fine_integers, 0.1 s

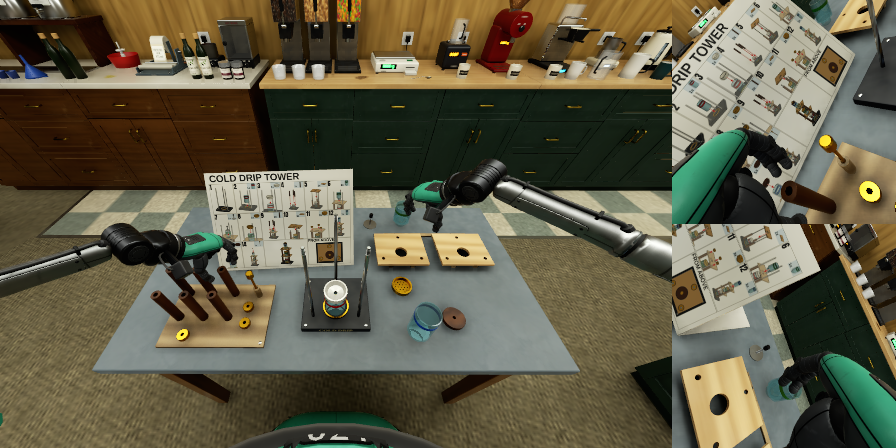R 559 -229 943, 12 -21 -97, 83 56 -1, 70, tips 15 4 125, 24 89 126, 6 89 125, -10 40 66, -22 39 60. L 447 292 876, 0 1 -100, -86 51 1, 48, tips 15 -16 125, 24 -79 126, 6 -78 126, -10 -41 65, -21 -39 59. Base. Head 0 43. Camera 103 0 1390, 70 0 -72, 0 -100 0
55937,-22871,94342,13677,25870,-1872,7017,1522,426,12457,2382,8944,12578,621,8943,12550,-1022,3994,6583,-2176,3944,5968,44744,29160,87608,15604,-27260,-112,4778,1512,-1571,12465,2401,-7874,12563,587,-7823,12553,-999,-4075,6542,-2115,-3922,5923,0,0,0,15,7516

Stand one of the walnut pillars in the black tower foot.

55940,-22886,94342,13679,25869,-1873,7046,1533,433,12459,2378,8993,12573,617,8959,12551,-1036,4005,6566,-2104,3919,5904,44702,29172,86599,15619,-27271,-102,4361,1511,-1792,12415,2402,-7602,12563,588,-7500,12503,-1004,-4074,6519,-2149,-3920,5857,11,-2,0,-14,7499
